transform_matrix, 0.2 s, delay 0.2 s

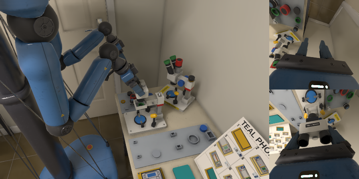R 394 -130 269, 52 -7 -85, 12 99 0, 90. L 427 215 219, 40 0 -92, 1 100 0, 40. Base. Camera 160 -731 801, 26 72 -65, 94 -35 -1
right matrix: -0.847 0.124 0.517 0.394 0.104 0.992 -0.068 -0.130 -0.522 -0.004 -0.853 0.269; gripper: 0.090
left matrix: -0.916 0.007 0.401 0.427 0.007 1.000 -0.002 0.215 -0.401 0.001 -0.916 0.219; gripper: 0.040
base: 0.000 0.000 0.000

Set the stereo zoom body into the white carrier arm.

right matrix: -0.846 0.122 0.519 0.392 0.104 0.992 -0.065 -0.126 -0.523 -0.002 -0.853 0.227; gripper: 0.080
